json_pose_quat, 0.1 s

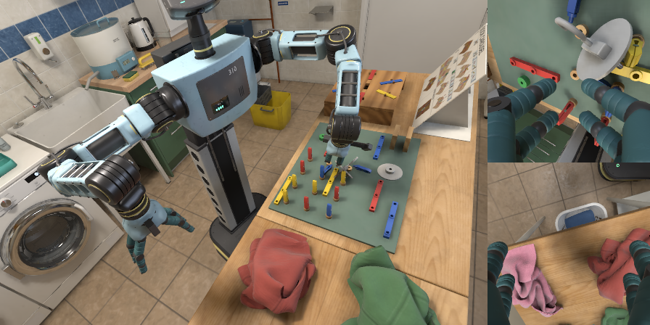R 361 -441 257, 0 0 -100, 0 100 0, 112, tips 19 -66 131, 19 66 131, -19 66 131, -19 -66 131. L 428 162 119, -34 38 -86, 29 -83 -48, 23, tips 19 19 131, 19 -20 131, -19 -18 131, -19 19 131. Base. Camera 796 -450 776, -62 40 -68, 67 71 -19
{"right": {"position": [0.361, -0.441, 0.257], "rotation": [0.001, 0.000, -1.000, -0.001], "gripper": 0.112, "thumb": [0.019, -0.066, 0.131], "index": [0.019, 0.066, 0.131], "middle": [-0.019, 0.066, 0.131], "ring": [-0.019, -0.066, 0.131]}, "left": {"position": [0.428, 0.162, 0.119], "rotation": [0.225, -0.947, -0.186, 0.135], "gripper": 0.023, "thumb": [0.019, 0.019, 0.131], "index": [0.019, -0.020, 0.131], "middle": [-0.019, -0.018, 0.131], "ring": [-0.019, 0.019, 0.131]}, "base": [0.000, 0.000, 0.000]}

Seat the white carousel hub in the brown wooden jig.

{"right": {"rotation": [0.000, 0.000, -1.000, 0.000]}, "left": {"position": [0.427, 0.162, 0.127], "rotation": [0.214, -0.954, -0.167, 0.126], "middle": [-0.019, -0.019, 0.131]}}
